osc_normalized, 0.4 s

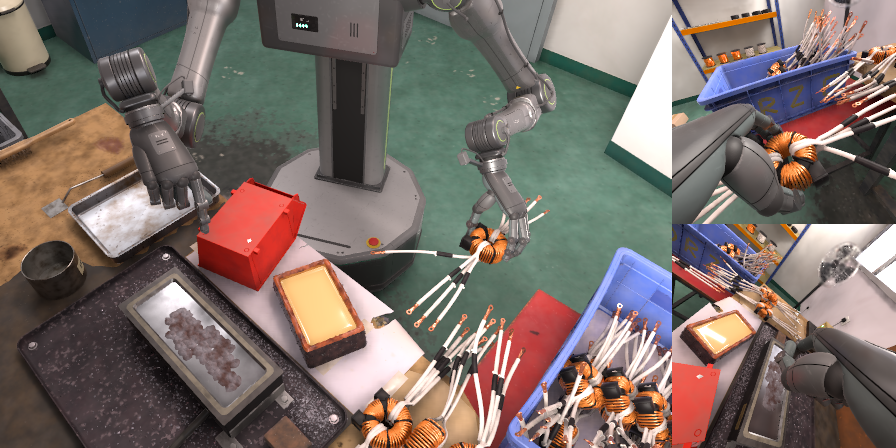R 717 -84 417, 11 -6 -99, 57 82 2, 0, tips 44 99 102, 25 118 149, 6 48 76, -11 45 70, -26 44 65. L 413 479 169, 38 -16 -91, -47 -88 -4, 83, tips 17 -12 148, 25 -113 150, 4 -112 149, -15 -106 145, -33 -109 129. Camera 1268 389 1113, -63 -21 -74, -30 95 -1

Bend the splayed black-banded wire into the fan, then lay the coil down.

[-0.029, 0.253, -0.091, -0.020, -0.043, 0.319, 1.00, 0.000, 0.000, 0.000, 0.000, 0.000, 0.000, 0.000, 0.000, 0.000, 0.000, 0.000, 0.000, 0.000, 0.000, 0.000, 0.385, -0.332, 0.282, 0.063, 0.003, 0.040, -0.20, 0.000, 0.000, 0.000, 0.000, 0.000, 0.000, 0.000, 0.000, 0.000, 0.000, -0.018, 0.000, 0.000, 0.000, 0.000]
